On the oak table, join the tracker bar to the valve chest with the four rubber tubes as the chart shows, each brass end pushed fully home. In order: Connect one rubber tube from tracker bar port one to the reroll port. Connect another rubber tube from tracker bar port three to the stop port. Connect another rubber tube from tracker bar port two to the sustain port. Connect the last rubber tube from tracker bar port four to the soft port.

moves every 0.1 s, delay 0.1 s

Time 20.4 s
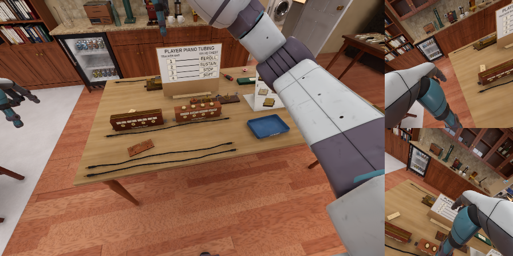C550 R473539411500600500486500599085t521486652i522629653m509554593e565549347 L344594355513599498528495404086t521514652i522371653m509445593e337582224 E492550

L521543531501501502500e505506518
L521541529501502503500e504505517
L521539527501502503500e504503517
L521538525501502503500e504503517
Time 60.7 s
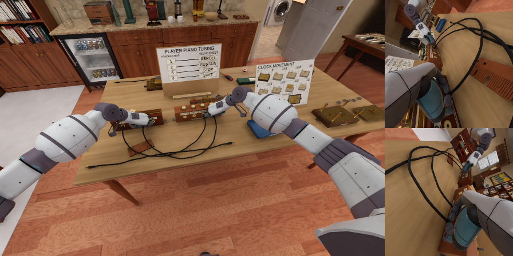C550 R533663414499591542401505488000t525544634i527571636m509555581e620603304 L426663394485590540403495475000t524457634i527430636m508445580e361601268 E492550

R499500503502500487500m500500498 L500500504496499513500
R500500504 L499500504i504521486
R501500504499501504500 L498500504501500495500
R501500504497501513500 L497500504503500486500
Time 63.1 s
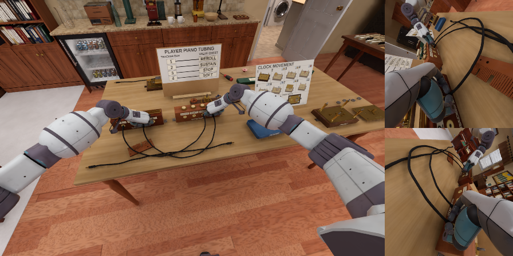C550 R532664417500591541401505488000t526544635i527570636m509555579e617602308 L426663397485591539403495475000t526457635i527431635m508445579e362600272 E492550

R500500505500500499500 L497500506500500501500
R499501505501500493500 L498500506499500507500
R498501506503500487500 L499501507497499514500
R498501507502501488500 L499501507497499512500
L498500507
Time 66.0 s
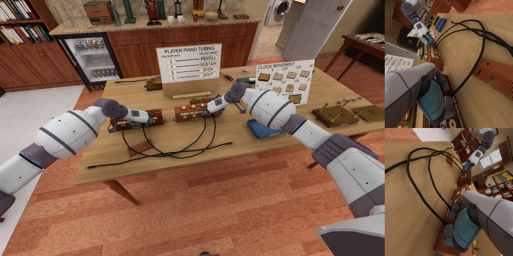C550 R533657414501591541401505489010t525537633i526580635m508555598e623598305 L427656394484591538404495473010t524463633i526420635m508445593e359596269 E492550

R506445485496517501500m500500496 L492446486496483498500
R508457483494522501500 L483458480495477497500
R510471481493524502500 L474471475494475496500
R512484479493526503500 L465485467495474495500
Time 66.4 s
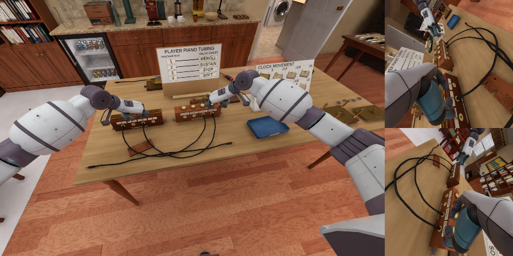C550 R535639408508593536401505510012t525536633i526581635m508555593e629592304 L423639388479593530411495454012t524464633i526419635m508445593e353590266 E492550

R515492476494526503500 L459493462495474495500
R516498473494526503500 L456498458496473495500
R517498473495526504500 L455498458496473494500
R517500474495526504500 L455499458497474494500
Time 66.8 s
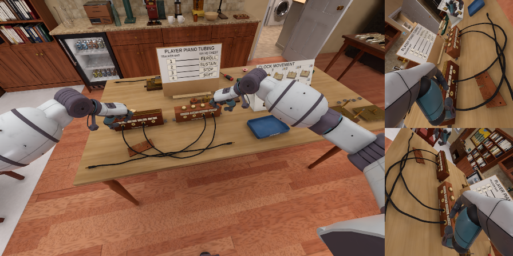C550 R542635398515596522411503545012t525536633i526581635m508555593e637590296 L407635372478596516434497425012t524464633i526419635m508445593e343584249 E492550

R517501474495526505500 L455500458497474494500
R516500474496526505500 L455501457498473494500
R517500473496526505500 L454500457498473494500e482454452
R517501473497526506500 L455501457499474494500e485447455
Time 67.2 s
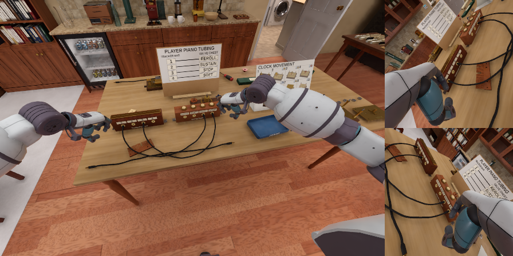C550 R549635386514599510433501574012t525536633i526581635m508555593e645590286 L389635355483598505466499406012t524464633i526419635m508445593e334572228 E492550

R518503473497526506500 L456503458500474493500
R518509473498525505500 L460509462500475494500
R517516473498522505500 L465515467500477495500
R513517479499516504500 L476517477501483496500
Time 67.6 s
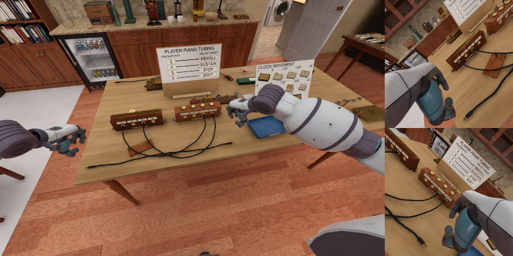C550 R555636375507600503464500593012t525536633i526581635m508555593e651589277 L371637338492600500503500400012t524464633i526419635m508445593e329550211 E492550

R508512488499510502500 L486512487501490498500
R504507494499505500500 L494507495500496499500
R501503498
R500501500
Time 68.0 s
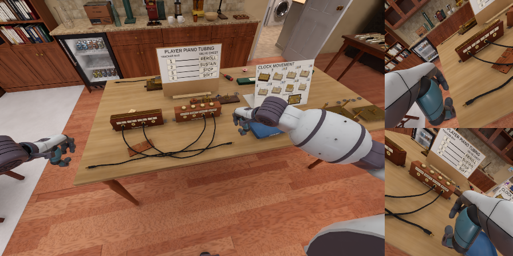C550 R559642368503600501481500598012t525536633i526581635m508555593e654588270 L364642331497600500520500402012t524464633i526419635m508445593e328543207 E492550

hold
hold
R499504500 L501504500
R497511499 L503510501
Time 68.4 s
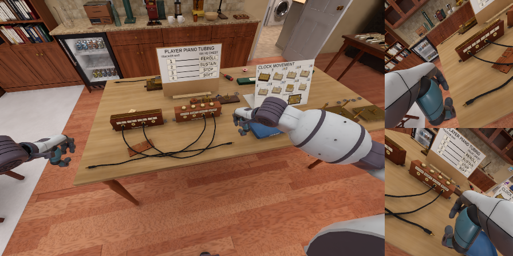C550 R559642368504600500481500598012t525536633i526581635m508555593e654589270 L364642331496600500519500402012t524464633i526419635m508445593e328543207 E492550

R493525498e495511499 L507524502
R489539498500501500500e491519498 L512537503
R487550497 L515548504
R486553497 L514550505
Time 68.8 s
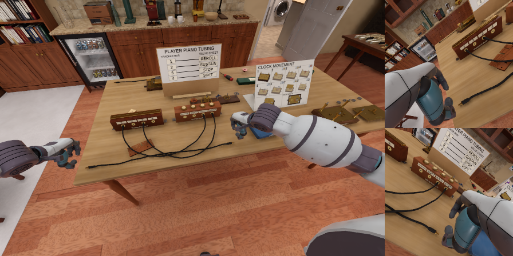C550 R557651368503600500481501598012t525536633i526581635m508555593e651593270 L367651332497600499519500402012t524464633i526419635m508445593e329551210 E492550

R490547497 L511545503
R494537498 L507536502
R498525499 L503525500
R499517499 L502517499
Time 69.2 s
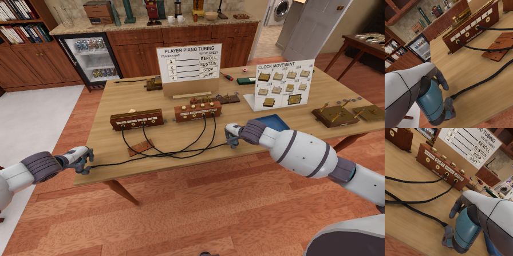C550 R553670366504600500482501598012t525536633i526581635m508555593e646604268 L371669333497600499519500402012t524464633i526419635m508445593e331566213 E492550

R500510499 L500509500
R500505500 L500505500
R500503500
Ri499500501 Li499500500
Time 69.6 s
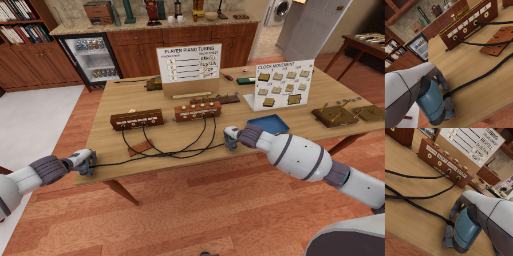C550 R552675367503600500482500598012t525536633i526581635m508555593e644606267 L372674333497600500519500402012t524464633i526419635m508445593e332570214 E492550

hold
Rt499500500
Rt499501500 L500501500t500499500
R500501499t499504500i500497501 Lt500496500i500504501
Rt500505500i500496501 Lt500496500
Li501504500
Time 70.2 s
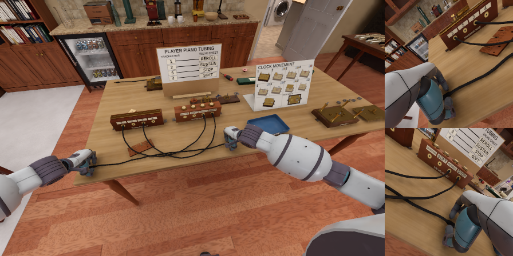C550 R552675367503600501482500598009t524538633i526579635m508555593e644606267 L372674333496600500519500402009t524462633i526421635m508445593e332570214 E492550

R500501500t500503500i500496501 Lt500498500i501505500
Rt500502500i500496501 Lt500498500
Rt500502500i500496501 Lt500498500i500504501
Rt500503500i500495501 Lt500497500i500504501
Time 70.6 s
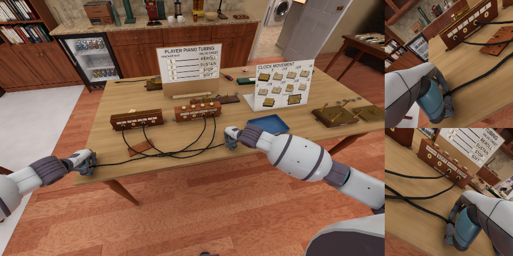C550 R552675367503600501482500598002t524542633i527573635m508555593e645606267 L372674333497600500519500402003t524459633i527427635m508445593e332570214 E492550

R500500499500500500500t500504500i500495501 Lt500496500i500504501
Rt500499499i500500501 Lt500496500i500501500
Rt500501498i500499498m500500499 Lt500499499i500501499m500500499
R500502500t501504497i501497497m500499496 L500501500t501498498i501503498m500501497
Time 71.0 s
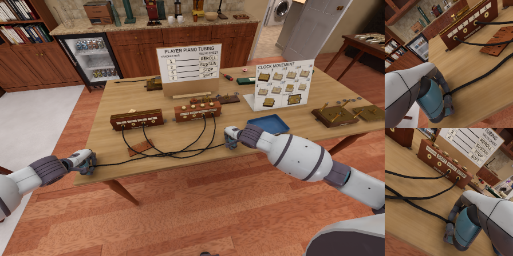C550 R552674367503600501482500598000t524542634i527571636m508555593e645606267 L372674333497600500519500402000t524457634i527429635m508445593e332570214 E492550

Rt501506497i501495497 Lt501496497i501506497m500501496
Rt501505498m500500496 Li501505498m500500496
Ri501495498m500500496 Lt501495498i501505498m500500496
Rt501505499m500500496 Lm500500496
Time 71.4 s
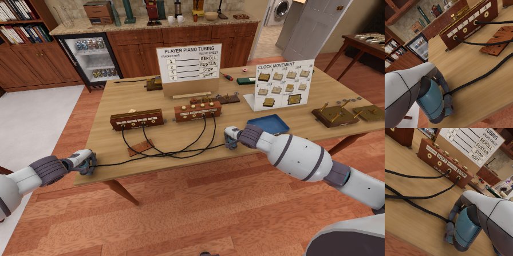C550 R552675366503600501482500598000t524544632i527570634m509554588e645606267 L372674333497600500519500402000t524457632i527430634m509446589e332570214 E492550

Rm500500496 Lm500500496
Rm500500496 Lt500494498m500500496
hold
R500500500t501506497i501494497m500500496 Lt501493498i501506498m500500496
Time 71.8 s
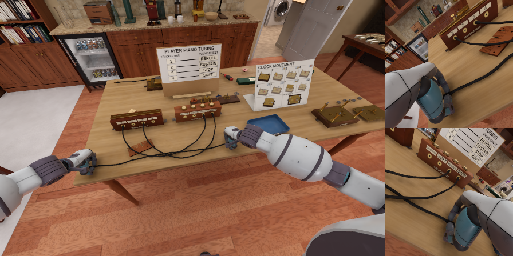C550 R552675367503600501482500598000t524544633i528570635m509554583e645606267 L372674333496600500519500402000t524456633i528430635m509446583e332570214 E492550

R500499500t502512494i502488494m500501498 L500500499t502488494i502512494m500499497
R500498499t503519491i504482490m500501498 L500499499t503481490i503518489
R500496497t503519491m500501499 L501496497m500499499
R501493496i504482489m500501499 L501493496t503481491i503519489
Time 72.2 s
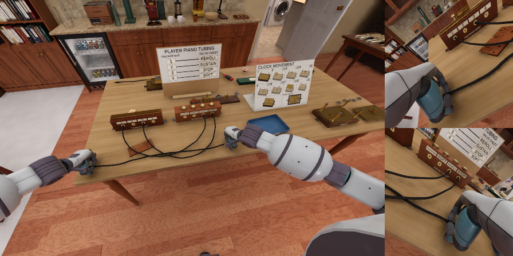C550 R552674366503600501482500598000t524545632i527570635m509555580e645606267 L372674333496600500519500402000t524455632i528430635m509445580e332570214 E492550

R502490493t503519490i504481488m500501499 L501490493i503519488m500500499
R502489489 L502489489
R504488481 L504488481m500500499
R506488473 L505487473
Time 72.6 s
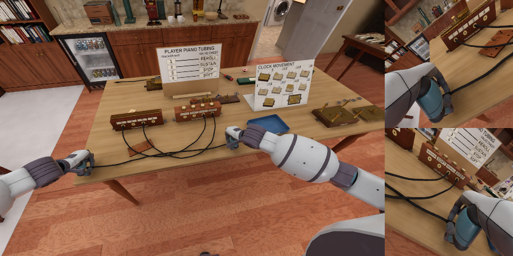C550 R553670363503600501482500598000t524546632i528570635m509556579e647603266 L373670329496600500519500402000t524454632i527430636m509445579e331565212 E492550

R507487466 L506486466
R507486462 L507485462
R508484462 L508484461
R508481464 L507481464
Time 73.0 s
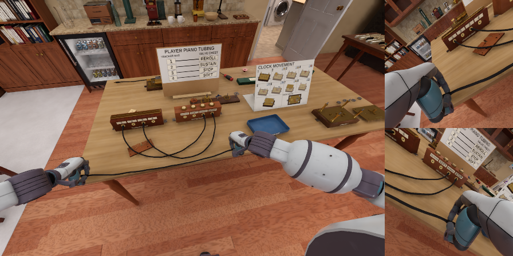C550 R556663347503600501482499598000t524546632i528570635m509556579e656593257 L376663313496600500519501402000t524454632i527430636m509444579e329546206 E492550

R506472471e518466493 L505472471
R504461479e516464499 L504461479
R503452487e513465503 L502452487
R502452492e510470505 L501452492
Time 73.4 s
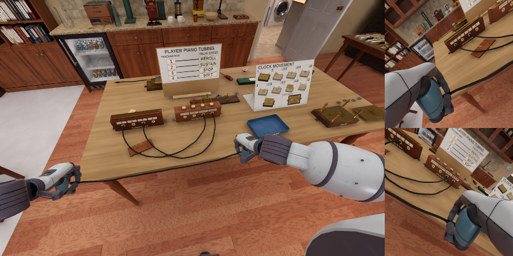C550 R558651338503600501482499598000t524546632i528570635m509556579e661583255 L377651304496600500519501402000t524454632i527430636m509444579e329531204 E492550

R501462496e507478505 L501462496
R501476499e504486504 L501475498
R500488500 L500489499
hold
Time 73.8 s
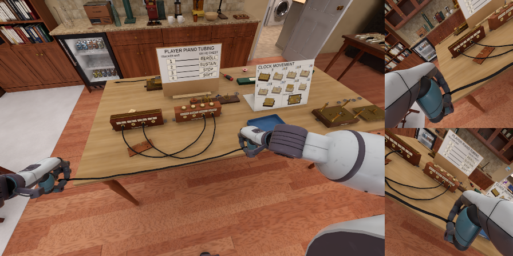C550 R558637336503600501482500598000t524546632i528570635m509556579e664573256 L378637302496600500519500402000t524454632i527430636m509444579e332513202 E492550

hold
hold
hold
hold
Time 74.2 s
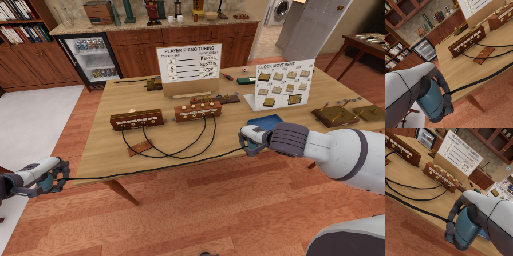C550 R558637335503600500482500598000t524546632i528570635m509556579e665572256 L378636302497600499519500402000t524454632i527430636m509444579e332512201 E492550

hold
hold
Rt503518491i504481487m500500499
hold
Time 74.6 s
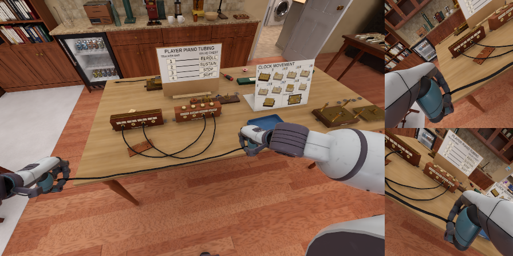C550 R558637335503600500482500598000t524546632i527570635m509556579e665572256 L378636302497600499519500402000t524454632i527430636m509444579e332512201 E492550

hold
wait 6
R500500501 L500499501t504482491i504520486
R499499504 L499499504
R496499510500499500500 L498500510
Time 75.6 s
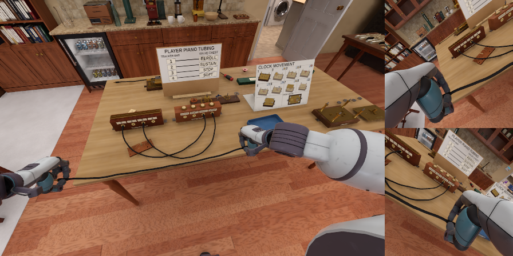C550 R558637336503600500482500598000t524546632i527570635m509556578e665572256 L378636302497600499519500402000t524454632i528430636m509444579e332512201 E492550

R491498524500498501500 L497500524
R486497538500497501500 L497500538500500499500
R482495549500496501500 L495499550500500498500
R480494554500495501500 L495499556
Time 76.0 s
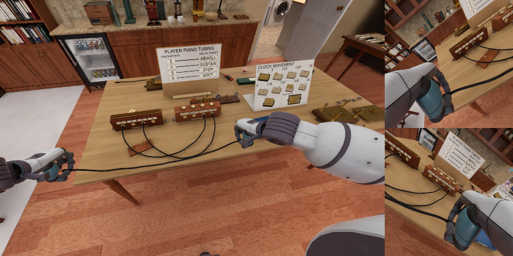C550 R554636347502600500479500598000t524546632i527570635m509556578e660581262 L377636314497600499519500402000t524454632i528430636m509444579e330520204 E492550

R479493555500494502500e471527536 L496498557501501498500
R477492551500493502500e471521537 L499497554501503498500
R474491542500488501500e474514534 L505493547501510499500e505565519
R471490531500483501500 L513491540501517500500
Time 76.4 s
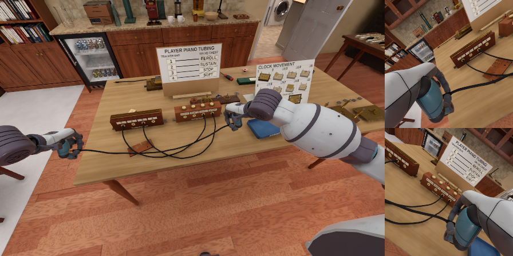C550 R545633369501600499469501595000t524546632i527570635m509556578e649593276 L376635336500600499516499401000t524454632i528430636m509444579e329550209 E492550

R468488521501477501500 L520486532502524500500
R466487513501474501500 L526486525501529500500
R464487509500472501500 L528484522501531500500
R463486508500471501500 L528484522500532499500
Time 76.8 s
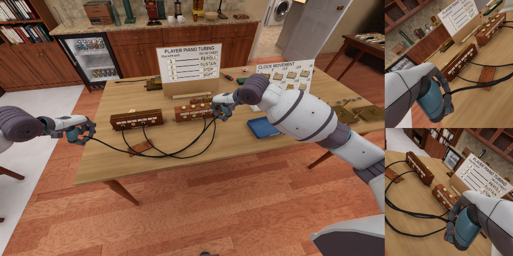C550 R531628377501600500440501580000t524546632i527570635m509556578e639596289 L385630349499600500481499402000t524454632i528430636m509444579e331567218 E492550

R463487508500470501500 L528484523500532499500
R463486509500470501500 L528484523500532499500t504483492i503520486
R463487509499471501500 L529485522500532499500
R464489509499472501500 L528487522500531499500
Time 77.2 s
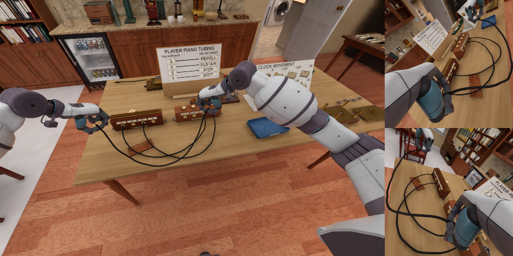C550 R516622381501600501413500548000t524546632i527570635m509556578e629595302 L396623358499600500440500420000t524455633i528431636m509444579e336578232 E492550

R467500509499474501500 L526497522499528500500
R470513511499477500500 L522510522499525500500
R474531512498481499500 L518529522498521500500
R477544514498484498500 L515543523497517501500
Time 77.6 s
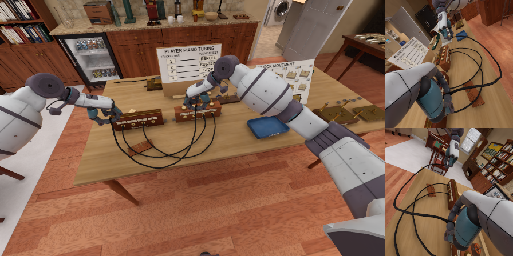C550 R503624385501600499401501515000t524546632i527570635m509556578e614596314 L406624367499600500414499449000t524455633i528431636m509444579e345587251 E492550

R480552514499486498500t503517492i504480486 L513551523497514502500
R481553514499487498500 L512553522498513502500
R483553514499488498500e466510509 L510552520499511502500
R485550514500490499500e468508508 L508550519499509501500
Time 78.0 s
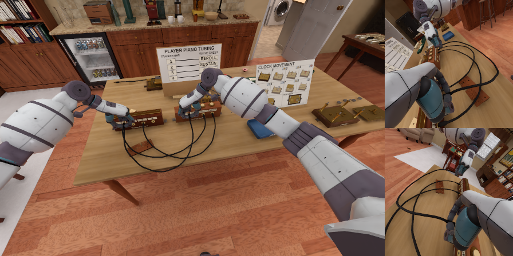C550 R494648392504600497400504492000t524546633i528570635m509556578e596602320 L412648377497600496405496470000t524455633i528431636m509444579e359599268 E492550

R489543513500494499500 L504542517499506501500
R493536511 L501535513500503501500
R497524507 L500524508
R500513504501500500500 L500514504
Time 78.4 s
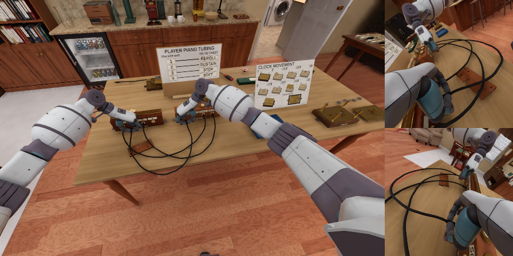C550 R491663396505600496401505487000t524546633i528570635m509556578e587605322 L413662382496600495403495476000t524455633i528431636m509444579e366603274 E492550

R501504502
hold
hold
hold
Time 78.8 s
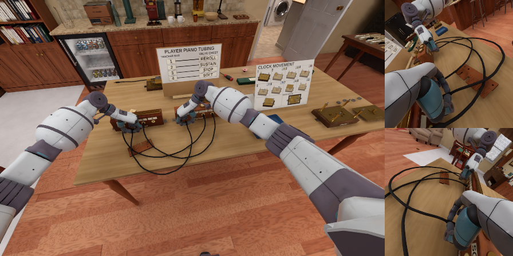C550 R491665397505600497401505486000t524546633i528570635m509556578e586606322 L413664383496600495403495475000t524455633i528431636m509444579e367604275 E492550

R499500506499501499500 L498501506498501500500
R498499511497501499500 L497501511496501500500
R497499512 L499500513
R498500509 L499501509
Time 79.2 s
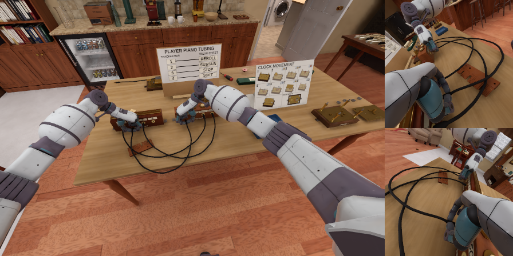C550 R490665400506600495401505487000t524546633i528570635m509556578e583605324 L412664386496600492403494476000t524455633i528431636m509444579e369603278 E492550

R499501505 L499499506500500500500
R499498504 L499498504
R499499504 L499499503
R499500504 L499501503
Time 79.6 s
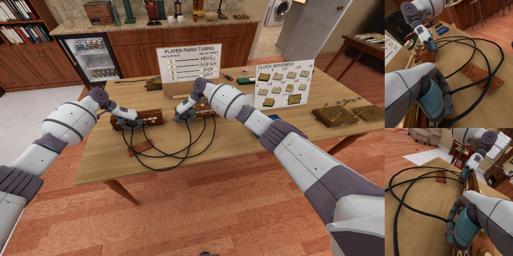C550 R490665402506600494401505487000t524546633i528570635m509556578e580604325 L412664389496600492403494476000t524455633i528431636m509444579e372603282 E492550

R499500504502500500500 L499500504502500500500
R499499503504500500500 L499500504504501501500e496498498
R500499503 L499499503
hold
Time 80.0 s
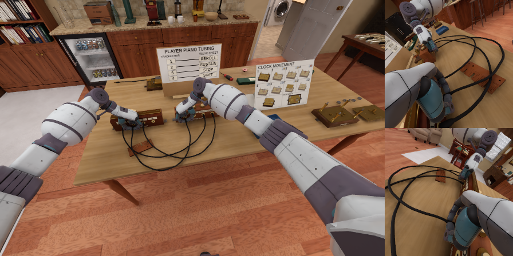C550 R489664404506600498401506487000t524545633i529569635m509556578e580604326 L411664390495600495403494477000t525455633i528431636m509444579e371602282 E492550

Rt504517492i503480485
hold
R500500500501500500500t503516494i503481487 L500500500501500501500t504484493i504519486
R500500500506500498500t503511496i503485490 L500500500505500504500t503488496i503515489
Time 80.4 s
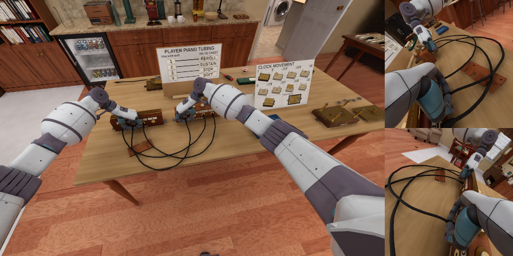C550 R489665404506600498401506487000t525545633i528569635m509556578e581604325 L412664390495600496403494477000t525455633i528431636m509444579e371602281 E492550

R499500500512499496500t503508497i502487491 L500500501509500508500t503492497i503513491
R499498500515499496500t503507498i503489492 L499499500512501508500t502493498i502511493
R500498501515499499500t502506499i502491494 L499498500513502506500t501494498i500509494
R502499501514499503500t501505499i501492495 L500500499514502502500t500494498i497508495
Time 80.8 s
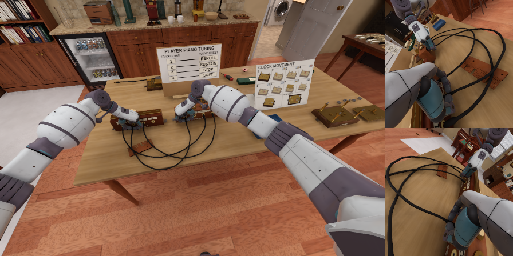C550 R489664404510598514401512488000t525544633i528570636m509556578e585604323 L411664390486599509403488477000t526456634i530431635m509444579e368602277 E492550

R502499501513498507500t501505498 L499499501515501499500i501507495
R502498501513499509500i501493496e524509483 L498499501516501496500t501495498
R502500501513499510500t501505498 L498498501516500495500i502507496
R502500501513500509500i502494496 L498499500516500496500i501507496
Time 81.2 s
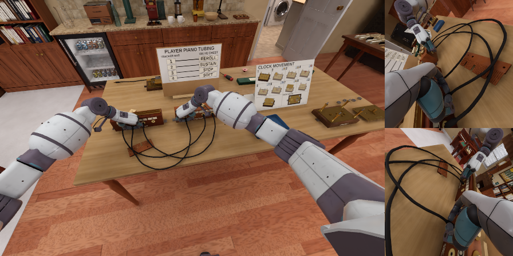C550 R489664405501595532401506488000t525543634i527570636m509556578e593608318 L411664391488595529403495477000t526457634i528430636m509444579e363605267 E492550

R502500501512500507500i501494496 L498499500515500498500t500496498
R501500501508500504500 L498499501510500499500i501506496
R501500501504500502500
Li501506497
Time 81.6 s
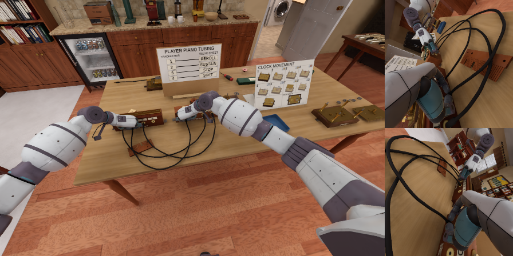C550 R489663406493589545401499488000t525543634i527571636m509556578e600612311 L411663392490589544403501477000t525457634i528430635m509444579e360608258 E492550

hold
R501500501m500500501 Lt500494498i500507497
R500500501498500497500t501511495i502488493m500499503 L499500502497500502500t501489495i502512493m500500502
R499500502496500492500t503518490i504482488 L499499503494500506500t502482491i504518489
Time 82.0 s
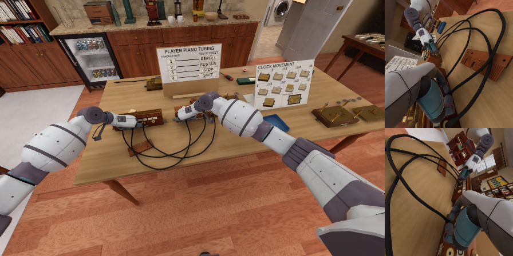C550 R489664406494589545401500487000t524544634i527571636m509556579e599612312 L411663391490590543403500477000t525457634i527430636m509444579e360608258 E492550

R498499503498500487500t503520489i504480487m500500501 L500499504493499511500t503480489i505520487m500500501
R498500503501501483500m500500499 L500500504494499516500t503479489m500500499
R499500503502501487500t503520489 L500500503496500513500
R499500503i503480487m500500498 L499499504
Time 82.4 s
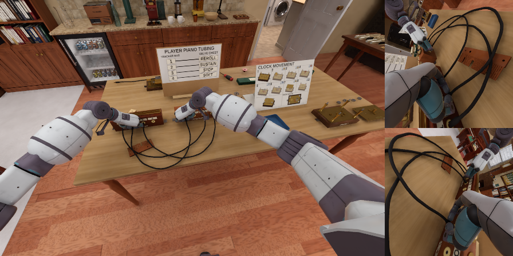C550 R489663406510589544402517488000t525544634i528570635m509555580e595608316 L411663392475590537404483477000t525457634i527430636m509444580e361605264 E492550

R501500504498500504500 L497499504501499495500m500500499
R502500505497500513500 L496499504503499486500
R503501505496500519500 L495500504504500481500
R503501506496500520500 L495500504504500481500
